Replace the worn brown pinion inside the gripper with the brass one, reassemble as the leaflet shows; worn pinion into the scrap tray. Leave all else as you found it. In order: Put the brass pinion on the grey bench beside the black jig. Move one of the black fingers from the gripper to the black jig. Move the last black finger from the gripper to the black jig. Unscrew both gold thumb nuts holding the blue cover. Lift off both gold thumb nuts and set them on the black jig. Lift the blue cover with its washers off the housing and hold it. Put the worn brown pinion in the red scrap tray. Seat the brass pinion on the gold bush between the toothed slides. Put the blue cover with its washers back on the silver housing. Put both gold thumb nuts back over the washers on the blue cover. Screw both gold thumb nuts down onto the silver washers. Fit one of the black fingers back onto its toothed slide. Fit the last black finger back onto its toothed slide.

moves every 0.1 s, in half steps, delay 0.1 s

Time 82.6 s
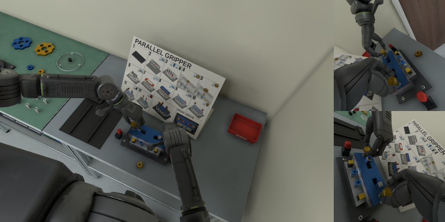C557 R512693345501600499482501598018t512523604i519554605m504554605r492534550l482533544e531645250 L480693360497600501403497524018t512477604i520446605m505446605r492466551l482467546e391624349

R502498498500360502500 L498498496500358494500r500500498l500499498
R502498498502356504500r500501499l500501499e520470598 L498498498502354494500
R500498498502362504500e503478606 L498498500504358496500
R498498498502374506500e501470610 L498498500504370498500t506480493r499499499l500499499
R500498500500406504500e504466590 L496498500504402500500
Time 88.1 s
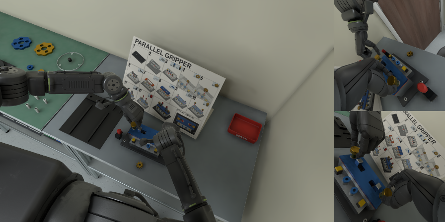C557 R512693345501600499507501600010t513523604i513555605m505537555r492534550l482533545e533644251 L479693360497600502412497548010t512476604i513443605m505463560r492466554l482467549e399623349

R504500498500366502500 L498496494498364492500m500500497r500500498
R506500498500364502500 L500496494498364492500i501516495r500500498l500500498
R506500500500358502500m500501499r500501499l500501499 L500496496500356492500m500500497r500500498l500500498
R504500500502350504500 L500494498502346494500
R502498500502344504500t499514496i502486496 L500494500504342496500t505486496i503515496r500500498l500500499e546590407
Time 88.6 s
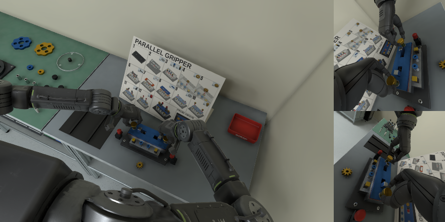C557 R512693344502600498424503565010t515523604i513555605m505537553r492534548l482534543e550627262 L479693360498600498409497458010t511475604i512442605m505463556r492467551l482467546e386630344

R500498500502374506500t499507498i501493498 L500494502504372496500t502493498i501508498r500500499
R500498502502428506500t499500500i500499500m500499500r500499500l500499500 L500494500504426498500t499500500i500501500m500500501r500500501l500500501
R500500502502502506500t499499500i500501500 L500496500502500500500t499501500i499499500
R498500500502570506500t499498500i500501500 L500498500498570504500t500501500i500498500
R498500498502616506500t499498500 L498498500496616506500t501501500i500498500e462436571
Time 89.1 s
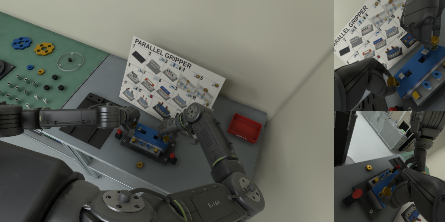C557 R513693345499600500401499516013t516522604i513558605m505537553r492534548l482533543e547627275 L480693360499600499446499416013t510478604i512441605m505463556r492467551l482467546e392642332

R500500496504638506500 L496496498496638506500
R496498496506644506500e500518400 L496496500496646502500i500501500
R492494498508646504500e462554403 L496496502498648500500m500500501
R492494500506646502500e420590410 L496494506498648496500t500502500i500501500m500500503r500500502l500500501
R496492502504650500500e382612429 L498492508498646494500
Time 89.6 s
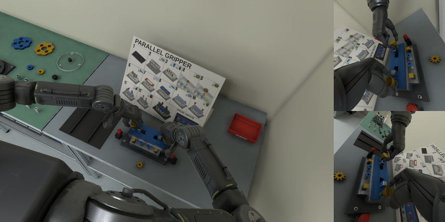C557 R512694344498600501452498588014t515520604i513558605m505537553r492534548l482533543e549629258 L479694359493600500400493494014t511479604i512441605m505463556r492467551l482467546e388628346

R504494502502654498500t498502501i500497501m500500509r500500508l501500507e351620456 L500492506496648490500t501496500i500499500m500500505r500499504l500500504
R506494500498660498500t498503501 L502492502492652488500t501496500m500500504
R506496498496644498500i500496500 L502492498490638488500
R504498496496602498500t499499500i500493500 L502492494490596490500t501497500i501500500
R502498496t500506498i500493498 Lt501500500i501501500
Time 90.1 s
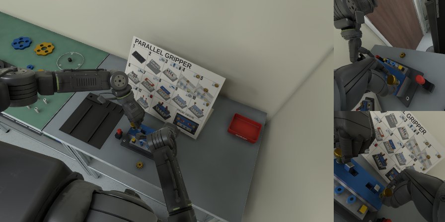C557 R512693345499600501547499588013t512520605i513556606m505536562r492534556l483533550e522650249 L479693361499600502439498580012t512476604i512439605m505464562r492466555l482467550e406622348

Rt502514496i501487496m500500498r500500498l500500498 Lt501493498i501508499m500500499r500500499l500500499
R498498494498508498500t503521494i503482493m500500497 Lt501486496i501515497m500500497r500500497l500500498
Rr500500497 Lt501483495i502516496l501500498
Rm500500497l500500498 Lt501483495m500500497l501500498
Ri502481493r500500498 Lt501481494i502514496m500500497r500500498l501500498
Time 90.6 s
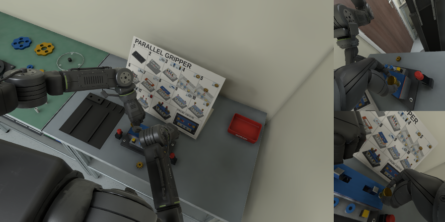C557 R512693345500600500561500580011t513522604i514555606m505537559r492534553l482533548e514654251 L480693360501600499451501587010t513477604i513444605m505464559r492466553l482467548e413621346

R498498498500482500500m500500497r500500498l501500498 L498498496502482500500r500500498
R498498498500436500500e576466490 L498498498502438502500m500500497r499500498l500500498
R498498498500392500500t501518494m500500497r500500498l500500498 L496498498502394502500r499500498l500500498
R500498496500364500500 L496498498500364500500
R500498496500354502500m500500498r500500498l500500498 L496498498500356498500t503481494m500499498r500499498l500500498
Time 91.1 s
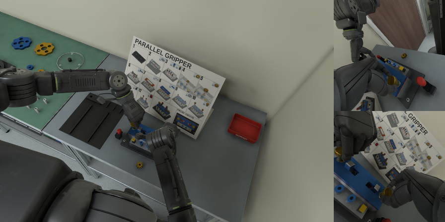C557 R512693345501600500530500595010t514523604i512555606m505537555r492533550l482533545e522650250 L479693360498600501425498566010t512476604i514443605m506464555r491466550l482467545e405623348

R502498496500358502500 L498498496498358494500e406516498
R504498496500362502500 L498496494498362492500
R504498498500360502500m500501499r500501499l500501499 L500496494498360492500t503483494i502515495m500499499r500499498l500499499
R506498498500354502500 L500496496500350494500
R504496498500346504500 L502496500502342496500
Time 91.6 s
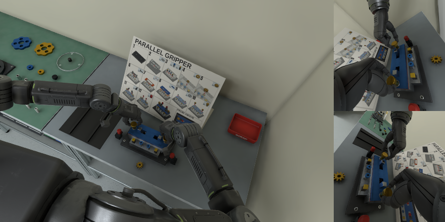C557 R512693345502600499438502578011t513522604i513554605m506537553r492534549l482534543e546631258 L479693360498600499403497477010t510475604i514442605m506462553r492465548l482466543e386628346

R502496500502340506500t500516495i503483494r499501499l500501500 L500496502504338496500t505485495i501515496
R502494500502376506500t499507498i501492498 L500496502506374498500t502493499i500507499
R500494500502432506500t499499500i500499500r500499500l500499500 L500496502504428498500t499500500i500500501
R500496500502508506500t499499500i500501500r501499501l500499500 L500496502502506502500t499501500i501499500e500494508
R500498500502574506500t499498500 L498498500498574506500t500501500i500498500e471460549
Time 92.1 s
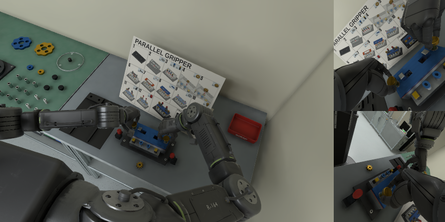C557 R512693345500600500401500512013t514521604i512557606m506538553r492534548l482534543e546629274 L480693360500600499449499414013t509478605i514442605m505462553r492464547l482466543e392643331

R500500498504622506500t499497500i500501500 L496498500498622508500i500497499
R500498498504644506500t500496500i500502499 L496498498496644506500i500499500
R494496498506650506500t500497500i500502499e496520398 L496498500498652504500t500500499i500501500
R492494498508650504500t500499500 L496496504498650500500t500501499m500501501r500500501l500500501
R492492500506650502500e410592414 L496494508498650496500t501504500i499500500m500501504r500502503l500500502
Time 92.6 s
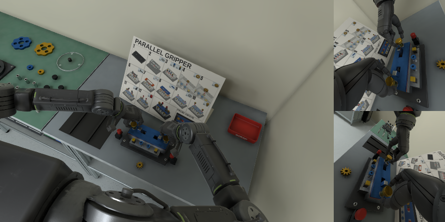C557 R513694344499600501439499579019t514518604i512560605m506538553r493534549l482534543e549629260 L480693359493600499403493478014t510478604i514441605m505462553r492464547l482466543e388632343

R496492502504654500500t499500500m500499505r499500503l500499503e368616435 L496492508498652494500t502501500m500501508r500501505l501502504
R502492502500660498500t499504500i500496500m500499510r499500507l500499507e335622464 L498492506496654490500t502497500i499503500m500501508r500501507l501501506
R506494500496664498500e318610500 L500492502492658488500t502496500i500499500
R506494498496630498500t500504500i501496500 L502492498490624488500l500500503
R502496496498576498500t500504500i500496500 L502492494490570492500t500497501
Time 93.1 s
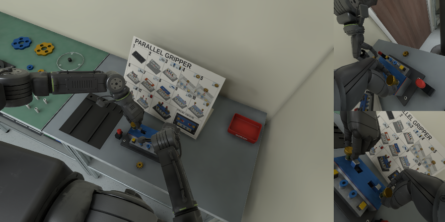C557 R512693345499600501536500593014t513520604i512557605m506536562r492534555l482533550e526648249 L479693360497600503431496572013t512477604i512439605m506464562r492466555l482467550e401623348

R500498496500500498500t500499500i500499500 L500494496496496496500t500501500i500501500
R498498498500430498500t501507499i501494499m500500499r500500499l501500499 L498496496498430500500t500493498i500508499m500500499r500500499l500500499
R498498498500384498500t502513497i502487496m500500497r500500497l501500498 L498498498500384500500t501486496i502514497m500500497r500500497l500500498
R498496498500360500500t502517495i503483494 L498496496500360498500t501483494i502516495l501500498
R500496496500354500500t500516495m500500497l501500498 L498496494498354496500t503484495m500500497l501500498e392526493
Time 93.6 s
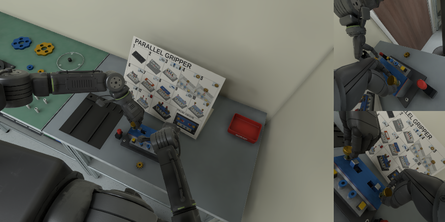C557 R512693345500600499518500598011t514522604i513555605m506537560r492534554l482533549e524649249 L479693360498600501418498557010t512476604i513443605m506464560r492466553l482467549e401624348

R502496496500356502500t500517495i502483495m500500497r500500498l501500498 L498496494498354494500t503483495i501516496m500500497r500500498l501499498
R504496496500356502500t501517495r500500498 L500494494498354492500r500500498
R506496498500354502500m500500497r500500498l500500498 L500494496500352494500t504483495m500500497r500500498l500500498
R506496500502350504500r500500498l500500498 L500494498502346494500i503516495r500500498l500500498
R504494500502346506500 L500494500504342496500e540586407
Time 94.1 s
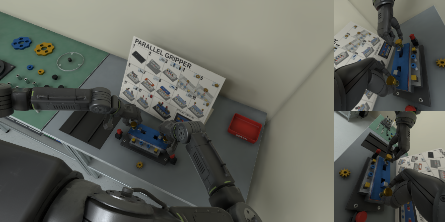C557 R512693344502600498428503569010t514523604i512555605m506537556r492534551l483533546e547631259 L479693359498600498407497464009t510475604i512442605m506464556r492466551l482467546e386632343

R502494500502362506500t500510498i502489497e483488608 L500494502504358496500t504491497i502511497m500500499
R500494502502412506500t499501500i500498500m500500501r500500501l500500501 L500494500504408498500t500499500i499502500m500500501r500500501l500500501
R500494502502478506500t499499500i500501500 L500496500502476500500t499501500i499499500
R500496500502550506500t498498500 L500496500500550504500t499501500i499498500e479474536
R500498500502604506500t498497500i500501500 L498498500498604506500t500501500i500498500
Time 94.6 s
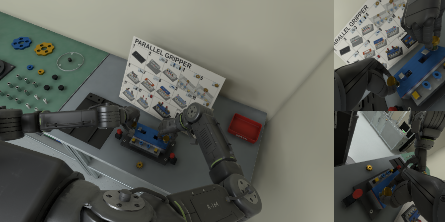C557 R513693345499600500401499513013t515522604i512558606m506537556r492533551l482533546e546628275 L480693360500600498448499415012t510477604i512441605m506464556r492466550l482467546e392644329

R498498498504634506500t499497500i500501500 L496498500498634506500t500501500i500497500
R496498498506646506500i500501499e510506400 L496498500496646504500t500501499i500499500
R492496498506650506500i500501499e474540401 L496496502498650502500
R490494500506652504500e428580408 L496494506498652498500t501503500m500500503r500500502l500500501
R494492502504656502500 L496494508498652494500t502503501m500500504l500501503
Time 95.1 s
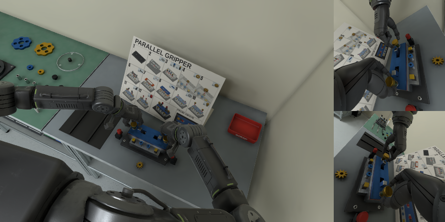C557 R512694344499600501448498585017t513519604i512560605m506537556r492533551l482533546e548629258 L479693359493600500401493489015t510479604i512439605m506464556r492466551l482467546e388631344

R500492502502660498500t499504500i500497500m499500506r500500505l500500504 L498494504496654492500t502498501i501505500m500500506r500500504l500501504
R506494500498664498500t499505500i500496500 L498496498492656490500t502496501
R506494496496650498500t499500500 L498496490490646490500t501495500
R504494492496608498500i500496500 L498492490492602490500t501495500
Ri501496500 L500492494494556494500t500495500i500501500
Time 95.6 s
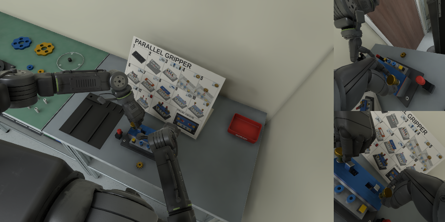C557 R512693345499600501546500589014t512520605i512557605m505536562r492533556l482533550e522650249 L479693360498600502438497579012t512477605i512441606m506464562r492466555l482468550e405624347

R498498498t501503500i501498500 Lt501495499i501506499
Rt501510498i501491498m500500499r500500498l500500499 Lt501488496i502512497m500500498r500500498l501499498
Rt502517496i502485495m500500497l500500498 Lt501481493i503518494m500500497
Rt502518495i502483494r500500497l501500498 Lr500500497
R498498498500486500500t501518495i502482494m500500497l501500498 L498496496500486500500t500481494i502517495m500500497l500500498e486498508
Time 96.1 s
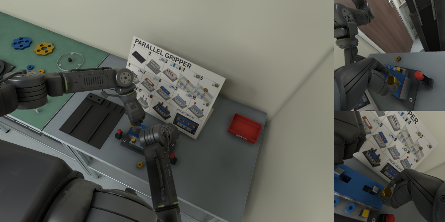C557 R512693345500600500560500580011t513522604i513556605m505537560r492533554l482533549e513654251 L480693360500600500451500587010t514477605i513444605m506464560r492466553l483467548e413622345

R498498498500442500500m500500497r500500498l501500498 L498498498500442500500m500500497r500500498
R498498498500396500500r500500498l500500498e624440485 L496498498500396500500r500500498l500500498
R498498498500364500500m500500497r500500498l500500498 L496496498500364500500m500500497r500500498l500500498
R500498496500350500500 L496498498500352498500
R502498496500352502500m500500498r500500498l500501498 L498498496498352496500t502481494i502517494m500500497r500500498l500499498e402518498
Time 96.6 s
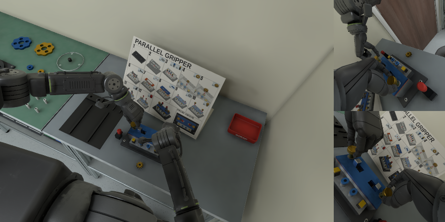C557 R512693345501600499511501599011t511523604i512555605m505537556r492533551l482533546e527648250 L479693360498600501414497551010t513476605i513444605m506464556r492466550l482467546e399624348

R504498496500356504500t503517495m500500498r500500498 L498496496498356494500
R504498498500356504500 L500496496498354492500
R504498498500350504500 L500494498502348494500m500499499r499499499l500499499
R502496498502344504500m500501499r500501499l500501499 L500494500504340494500
R500496498502342506500t500515496i502485496 L498494502504338496500t504485495i502515495r500499499
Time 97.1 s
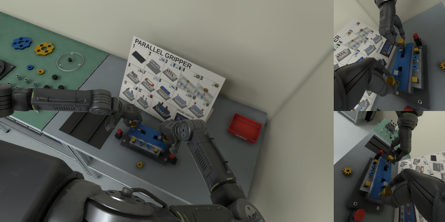C557 R512693345502600498422503563011t513523604i512555605m505537554r492533549l482534544e547630261 L479693359498600498410497456010t510475604i512443605m506463553r492466548l482465544e386632343

R500496500502382506500t499506499i501493499e484488596 L498494502504378496500t502494499i501507499
R500496500502438506500t499499500i500499500m500499501r500499501l500499501 L498494502504436498500t499500500i500499500m500501501r501501501l500501500
R498498500502516506500t499498500i500501500 L498496500502514502500t499501500r500501501
R498498498502580506500t499498500i500501499 L496498500500580504500t500501500i500498500e469458551
R498498498502622506500t500497500i500501499 L496498498498622506500t500501500i500498500
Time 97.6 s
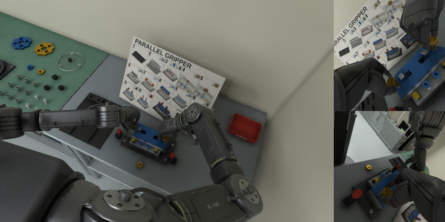C557 R513693345500600500402500518013t513521604i512558606m505537554r492533549l482534544e546628274 L480692360500600499444499417013t510479605i512442605m506464554r492466548l482466543e392643331

R498498496504642506500t500497500i500502500 L496498500498642504500t500502499i500497500
R494496498506648506500e494522400 L496498500498646502500i500499500
R492496498508648504500 L494496504498648500500t501503500m500500503r500500502l501501502
R492494500506650502500e410596414 L494494508498648498500m500500505r500499504l501501504
R496492502504654500500t500501500i501499500m500500505r500500503l500499503 L496494508498650494500t502500500m499500507r500501505
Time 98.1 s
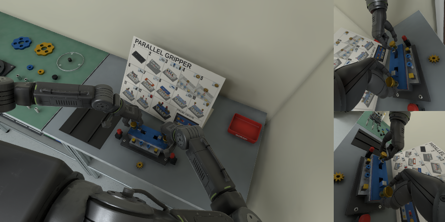C557 R512694344499600501456499590018t513518604i512560605m505537554r492533549l482534544e548630257 L479693359494600500400494498017t511481604i512439605m506464556r492466550l482467545e388629346

R502492502500660498500t500506500i501494500m500500508r499501506l500499506 L498494504496654492500t501494500i501506500m499500506r500500505l500500505
R506494500498662498500i500494500 L500496496492656490500i501506500
R506494496498630498500t500501500i500495500 L500494492492624490500i501506500l500500502
R502494494498576498500i500494500r500500501 L500492492492570492500t500496500i500501500
R500498496498502498500t501506498i501493498 L500494496496498496500t500499499i500503499
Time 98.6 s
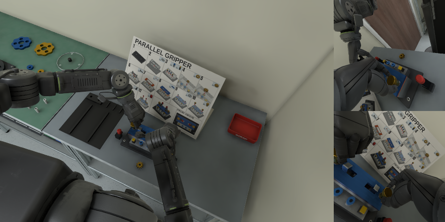C557 R512693345499600501549500587013t512520605i513556606m505536562r491534555l482533550e520651250 L479693360499600501441499581012t513477605i512441606m505464562r492466555l482467550e407623347

R498498498498432498500t502514497i502487496m500500498r500500498l501500498 L498498498500430500500t500491498i501509498m500499499r500500499l500500499
R498498496500384498500t502520495i503481493m500500497e634426495 L498498498500384502500t501484495i502516496m500500497r500500497l500500498e384518515
R498496496500360500500r500500497 L496498496500360500500t502482494i503518494l501500498
R498496496500354502500t501519494m500500497l501500498 L496496494498354496500m500500497l501500498e394524495
R500496496500354502500r500500498 L498496494498354494500t503482494m500500497r500500498l501500498
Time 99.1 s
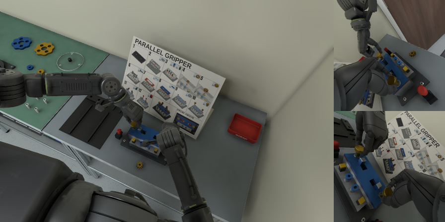C557 R512693345501600499498501600011t512522605i513555606m505537559r491534553l482533548e531645250 L479693360497600501408497540010t512476604i513444605m505464560r492466553l482467548e396624348

R502496496500356504500m500500497r500500498l501500498 L498496494498354492500r500500498l500500498
R504496496502354504500 L500494496500350494500m500500497r500500498l500500498
R504496498502350504500t503518495m500500497r500500498l500500498 L500494498502346494500
R502496498502346504500 L500494498504342496500t507483495i502518495m500500497r500500498l500500498e542586407
R500494500502362506500t501511498i502488497m500500499 L498494500504358496500t504490497i501511497m500500499r500500499l500500499
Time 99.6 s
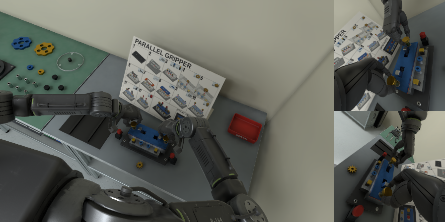C557 R512693345502600499415503553010t513523604i513555606m505537555r492533550l483533545e548629263 L479693360498600498416497445009t510475604i514443605m505464555r492466550l482467545e386636339

R500494500502412506500t499501500i500498500m500500501r500500501l500500501 L500494500504408498500t500498500i500502500m500500501r500500501l500500501
R500496500502478506500t499499500i500501500 L500496498504476500500t498501500i500499500m500500502
R498498498502550506500t499498500 L500496498502550502500t499501500r500500501e479474536
R498500498502606506500t499498499i500501499m500500501 L498498498498606504500t500501500i500498500
R498498498504638506500t499497500i500501500 L496498500498638504500i500498500
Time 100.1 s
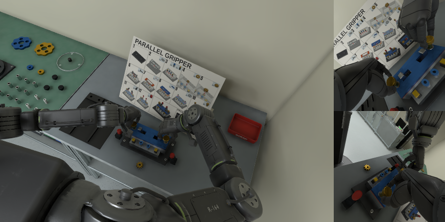C557 R513693345499600500403499525014t513521605i513558606m505537555r492533551l482533546e546629273 L480692359499600499438498422013t509478604i513441605m505464556r492466551l482467546e391643331

R496496498504650506500t499497500i500503500e506508398 L494498502498650504500t500501500
R492494498506650506500e472540401 L496496504498650500500i500501500
R490494500506650504500i500501499e428578410 L496494508498648498500t502503500i500501500m500500503r500500502l500500501
R494494502506652500500t500499500m500500502r500500501l501500501 L498492508498650494500i499500500m500500504r500500503l500500502
R500492502502658498500t501505500i500494500m500500507r500500505l500500504 L498492506496652492500t503495500i499503500m500500505r499500504l500500504
